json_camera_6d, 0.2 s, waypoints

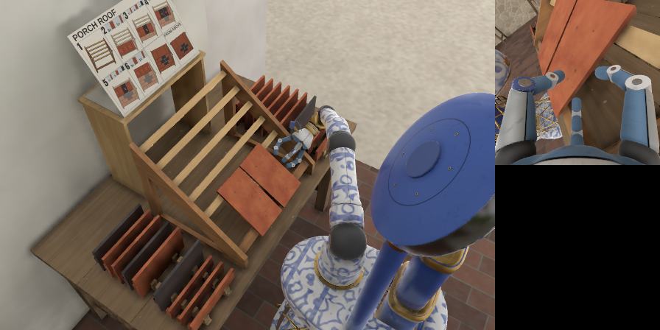R 145 -25 1727, -70 72 -4, -11 -6 99, 57, tips 0 -31 147, 35 18 145, -35 18 146. Base. Camera 2173, -1 -63 -78
{"arm": {"position": [0.145, -0.025, 1.727], "rotation": [-0.710, -0.694, -0.120, -0.112, -0.056, 0.992], "gripper": 0.057, "thumb": [0.000, -0.031, 0.147], "index": [0.035, 0.018, 0.145], "middle": [-0.035, 0.018, 0.146]}, "base": [0.000, 0.000, 0.000]}

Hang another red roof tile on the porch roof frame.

{"arm": {"position": [0.139, -0.035, 1.727], "rotation": [-0.711, -0.693, -0.119, -0.112, -0.056, 0.992], "gripper": 0.048, "thumb": [0.000, -0.031, 0.147], "index": [0.028, 0.016, 0.147], "middle": [-0.028, 0.015, 0.147]}, "base": [0.000, 0.000, 0.000]}
